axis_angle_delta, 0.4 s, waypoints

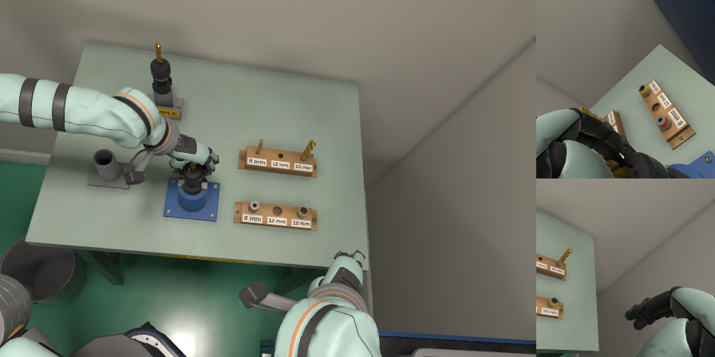R 423 -74 356, 0 0 -100, 100 0 0, 81, tips 13 -10 103, 18 89 104, 3 90 105. L 478 227 167, 0 1 -100, -77 64 1, 35, tips 14 -16 105, 18 -63 105, 4 -63 106. Base. Camera 250 -2 875, 41 14 -90, 66 -73 18

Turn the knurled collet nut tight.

right position: 0.0 0.0 0.0; rotation: -0.73 0.67 -0.12 0.1
left position: 0.2 0.0 -0.1; rotation: -0.01 0.01 -1.00 48.4; gripper: 2.0; thumb: 0.0 -1.7 -0.4; index: 0.0 1.1 -0.2; middle: 0.0 0.7 -0.2
